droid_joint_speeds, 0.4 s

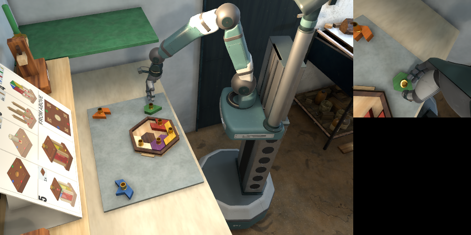R joints 9 13 118 40 66, 500 -30 89, -3 56 -83, 29 -79 -55, 30, tips 15 24 124, 24 69 125, 6 70 125. Torso joints 572. Base. Camera 377 1042 1058, 0 -69 -72, -100 1 -1

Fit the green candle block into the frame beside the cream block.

[-0.06, -0.18, 0.35, -0.80, -1.46, 0.68, 0.000, 0.000, 0.000, 0.000, 0.000, 0.000, 0.000, 0.000, 0.000, 0.000, 0.000, 0.000, 0.000]
